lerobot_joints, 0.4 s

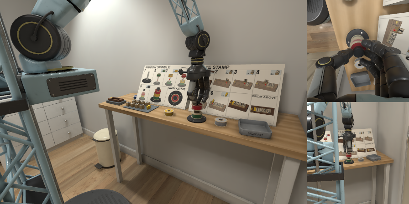R joints 27 39 5 114 -5 26 -24, 619 -233 114, 3 0 -100, 100 9 3, 26, tips 0 -24 175, 30 17 177, 0 26 179, -30 16 176. Torso joints 575. Base. Camera -13 -654 347, 60 74 -31, 76 -65 -6
{"j1.pos": 26.6, "j2.pos": 38.5, "j3.pos": 4.5, "j4.pos": 113.8, "j5.pos": -4.9, "j6.pos": 26.0, "j7.pos": -23.9, "grip.pos": 17, "thumb_x.pos": 0.0, "thumb_y.pos": -23.5, "thumb_z.pos": 175.3, "index_x.pos": 30.3, "index_y.pos": 17.2, "index_z.pos": 176.6, "middle_x.pos": 0.0, "middle_y.pos": 26.1, "middle_z.pos": 178.7, "ring_x.pos": -30.3, "ring_y.pos": 16.3, "ring_z.pos": 176.4, "t1.pos": 574.9, "forward.pos": 0.0, "left.pos": 0.0, "turn_left.pos": 0.0}

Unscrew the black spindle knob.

{"j1.pos": 38.5, "j2.pos": 40.5, "j3.pos": 18.6, "j4.pos": 112.6, "j5.pos": -20.7, "j6.pos": 29.6, "j7.pos": -62.3, "grip.pos": 8, "thumb_x.pos": 0.0, "thumb_y.pos": -14.3, "thumb_z.pos": 172.0, "index_x.pos": 30.3, "index_y.pos": 17.1, "index_z.pos": 176.7, "middle_x.pos": 0.0, "middle_y.pos": 16.9, "middle_z.pos": 176.3, "ring_x.pos": -30.3, "ring_y.pos": 16.0, "ring_z.pos": 176.3, "t1.pos": 574.9, "forward.pos": 0.0, "left.pos": 0.0, "turn_left.pos": 0.0}
